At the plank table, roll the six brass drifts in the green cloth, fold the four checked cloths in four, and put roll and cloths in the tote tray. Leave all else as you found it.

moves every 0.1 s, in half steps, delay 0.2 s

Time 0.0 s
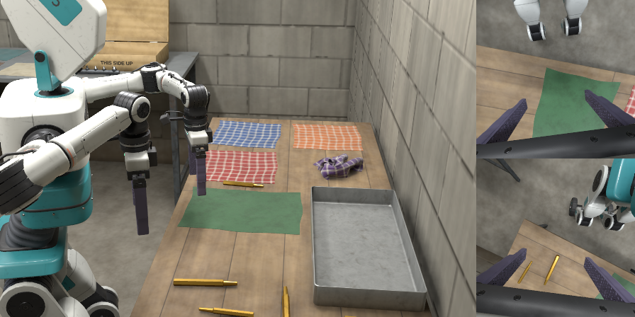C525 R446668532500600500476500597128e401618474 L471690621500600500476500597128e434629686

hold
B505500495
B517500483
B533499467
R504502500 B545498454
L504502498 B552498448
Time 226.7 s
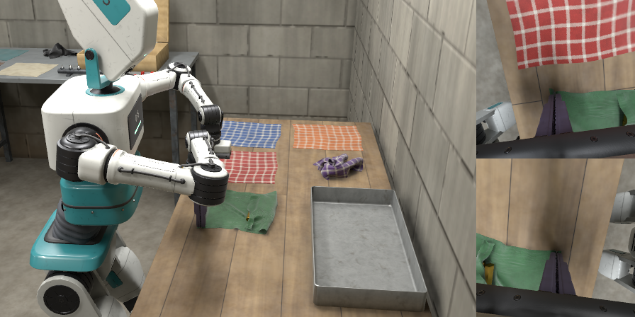C525 R474721613501600500400501510002e485649539 L479721668500600500600500491002e447642735

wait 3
R500502498500500502504 L498502500500500500497
hold
R500500498500500500500
L498502502500500502504
hold
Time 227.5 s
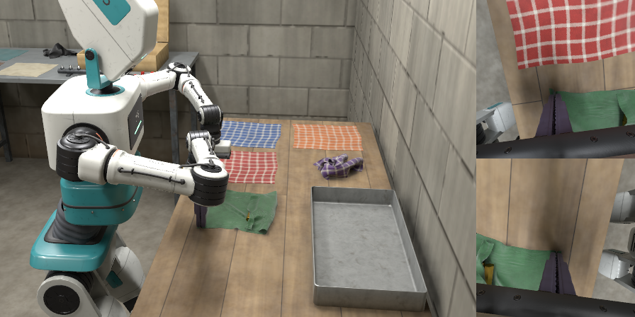C525 R474721613500600500400500509002e485649538 L479721668500600500600500491002e447642735

hold
L500502500
hold
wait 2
R502494500 L502492500
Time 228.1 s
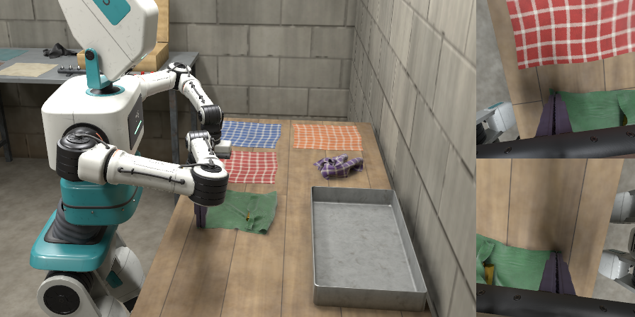C525 R474721613500600500400500509002e485649538 L479721668500600500600500491002e447642735

R504484500 L506484499
R508478499 L508476499
R510476501 L512472499
R512470501 L514466496
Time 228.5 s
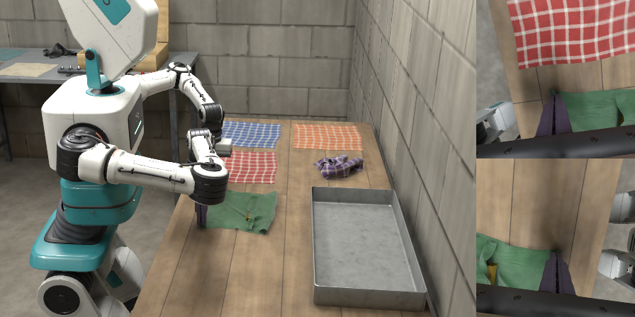C525 R474718613500600500400500509002e485648538 L479718668499600500600501491002e447641735

R514464498 L516462496
R518460498 L518456496
R520458498 L520454498
R524460497 L526454497
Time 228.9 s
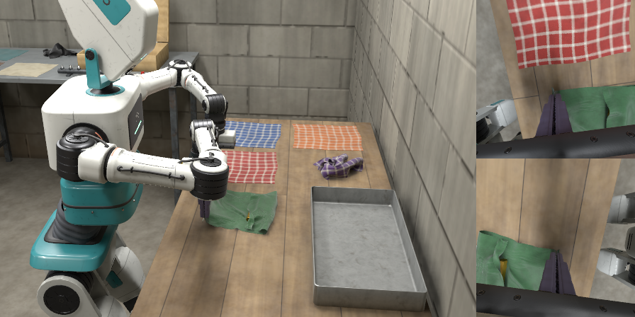C525 R477711612500600500400500509002e485645538 L482710667499600500600501491002e449639734

R526462497 L528458495
R530464497 L532460494
R530466495 L536462494
R534468494 L538464494e520478484
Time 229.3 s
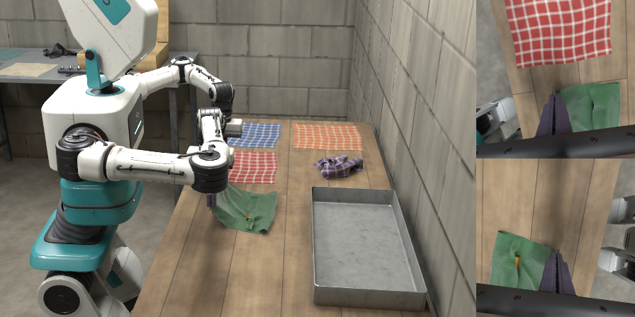C525 R483702612500600500400500509002e486640537 L488700666499600500600501491002e452635732

R536470494 L538468494
R538472496e500478498 L541470493500500498500
R540476495e502476498 L545474493e522488481
R541484493e500486498 L545482493
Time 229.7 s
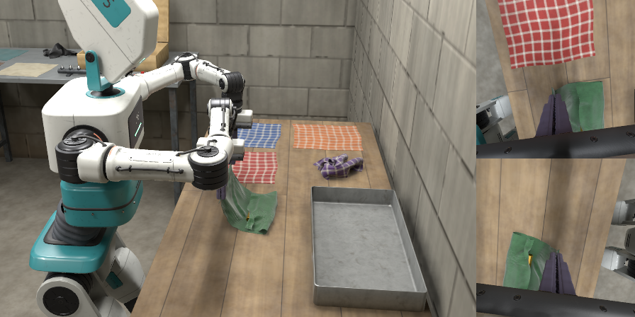C525 R489696611500600500400500509002e486637536 L495693665499600500600501491002e456631729

R543488493e500494502 L547488492
R545488493e500494502 L551488492
R545492493e500496504 L551492492
R547496492e501496506 L551496492
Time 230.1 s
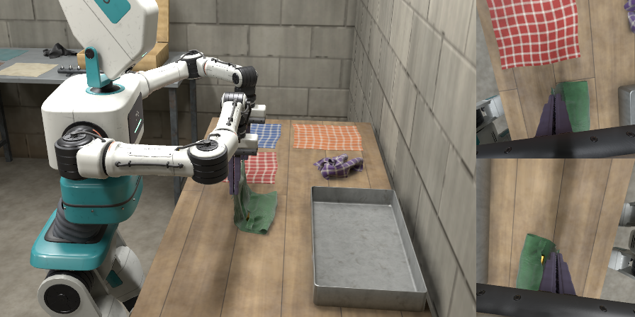C525 R500691609500600500400500509002e486633536 L507688663499600500600501491002e462628724

R547500492e501494508 L551500492
R545504493 L549506492
R545510493 L549510492
R545516493 L549516492
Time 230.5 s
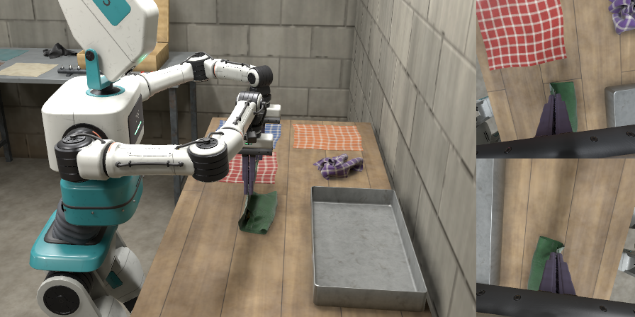C525 R510691607499600500400499509002e486633537 L518688661500600500600500491002e468629717

R543518493 L547522492
R542522495 L543526493
R538526496 L540530493
R534528494 L534532494
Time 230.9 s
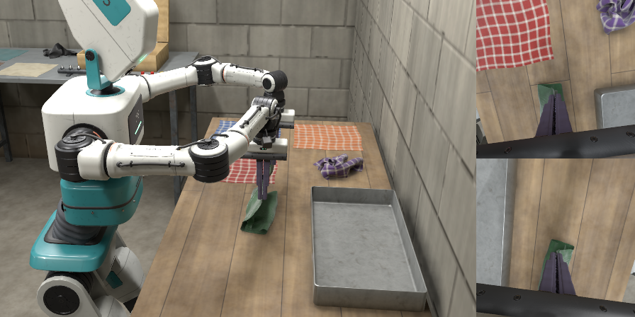C525 R520694606500600500400500509002e486634539 L529692659499600500600501491002e473630710

R530528495 L530532495
R524526495 L524528495
R520522498 L522524495
R518520498 L518522498
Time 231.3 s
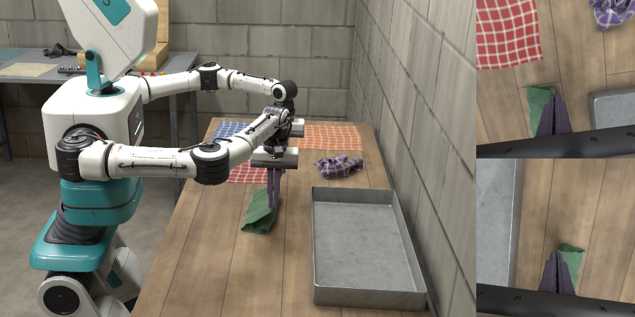C525 R527700605500600500400500509002e486637541 L536699658500600500600500491002e477634705

R516518496 L516520498
R514514496 L514516498
R510512499 L512514497
R506508499
